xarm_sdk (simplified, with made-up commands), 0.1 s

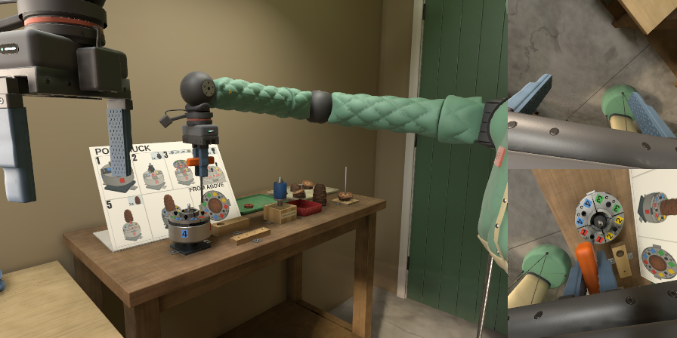R 839 33 206, 0 -1 -100, 81 -59 0, 15. L 705 567 295, 0 0 -100, 0 -100 0, 110. Base. Camera 447 827 350, 30 -94 -16, -95 -30 -1
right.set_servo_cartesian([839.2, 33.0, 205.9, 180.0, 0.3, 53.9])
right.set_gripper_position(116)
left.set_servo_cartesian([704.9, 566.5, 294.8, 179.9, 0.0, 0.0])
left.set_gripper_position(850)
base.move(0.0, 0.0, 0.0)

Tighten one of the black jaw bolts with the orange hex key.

right.set_servo_cartesian([838.8, 32.5, 192.2, 180.0, -0.3, 53.9])
right.set_gripper_position(3)
left.set_servo_cartesian([705.3, 566.4, 294.5, 179.9, 0.1, 0.0])
